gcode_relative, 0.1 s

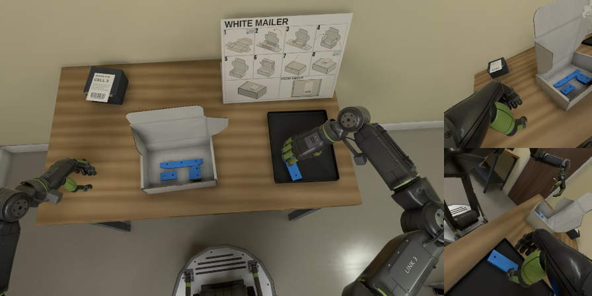R 457 -294 93, 0 0 -100, -18 98 0, 44, tips 15 18 124, 21 76 126, 4 76 126, -13 77 121, -28 79 109. L 460 345 141, -5 -33 -94, -99 17 -1, 26, tips 15 -26 124, 21 -67 125, 4 -67 126, -12 -67 121, -27 -70 109. Base. Camera 208 -12 938, 35 -5 -93, -13 -99 0

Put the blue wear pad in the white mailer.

T1 G91 G1 X-0.3 Y0.1 Z-8.5 A0.0 B0.0 C0.0 S49.0
T2 G91 G1 X0.0 Y0.0 Z0.0 A0.0 B0.0 C0.0 S26.2
